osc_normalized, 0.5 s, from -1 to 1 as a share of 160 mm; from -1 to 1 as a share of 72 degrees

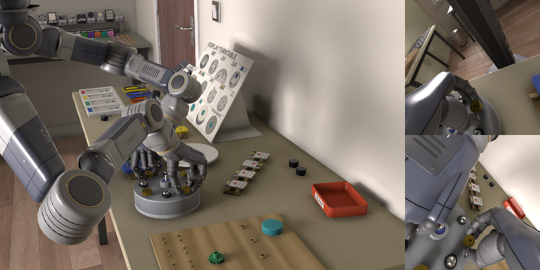R 464 -46 65, -1 0 -100, 88 47 -1, 20, tips 15 29 124, 23 64 126, 6 64 125, -10 41 66, -22 39 59. L 381 57 65, 0 0 -100, 88 47 0, 19, tips 15 -29 125, 23 -64 126, 6 -63 125, -10 -40 66, -22 -39 59. Base. Camera 344 -1062 596, 15 92 -36, 99 -17 -2

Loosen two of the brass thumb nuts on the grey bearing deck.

[0.000, 0.000, -0.009, -0.002, 0.003, 0.439, 0.96, 0.008, 0.074, -0.025, -0.005, -0.040, -0.011, 0.000, -0.021, -0.012, 0.000, 0.000, -0.016, 0.005, 0.006, -0.019, 0.006, 0.008, 0.002, 0.004, 0.001, 0.434, 0.99, 0.015, -0.106, -0.036, -0.005, 0.054, -0.018, -0.009, 0.056, -0.020, 0.001, 0.000, -0.033, 0.006, -0.005, -0.026, 0.000, 0.000, 0.000]
